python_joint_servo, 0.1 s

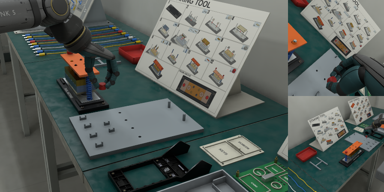R joints 104 89 89 129 -108 56 32, 431 -149 114, 0 0 -100, 100 -1 0, 11, tips 13 28 104, 18 52 105, 4 51 106. Torso joints 582. Base. Camera 176 -869 434, 42 81 -42, 89 -46 1
arm.servo_j([1.818, 1.546, 1.555, 2.256, -1.888, 0.970, 0.554])
arm.gripper.move(0.011)
arm.move_thumb(0.013, 0.028, 0.104)
arm.move_index(0.018, 0.052, 0.105)
arm.move_middle(0.004, 0.051, 0.106)
torso.move(0.582)
base.move(0.000, 0.000, 0.000)

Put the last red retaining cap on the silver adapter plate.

arm.servo_j([1.683, 1.489, 1.646, 2.354, -1.902, 1.086, 0.797])
arm.gripper.move(0.000)
arm.move_thumb(0.013, 0.035, 0.102)
arm.move_index(0.017, 0.048, 0.104)
arm.move_middle(0.004, 0.046, 0.104)
torso.move(0.579)
